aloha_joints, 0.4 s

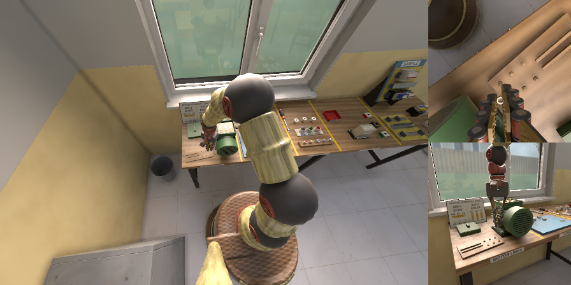R joints -18 14 37 98 0 30 51, 507 159 111, 0 0 -100, 54 84 0, 6. Torso joints 254. Camera 45 186 950, 51 -6 -86, -11 -99 0
[-0.322, 0.251, 0.651, 1.719, -0.001, 0.519, 0.887, 0.05, 0.254]

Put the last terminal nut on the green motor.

[-0.304, 0.159, 0.581, 1.736, 0.001, 0.667, -0.014, 0.00, 0.254]
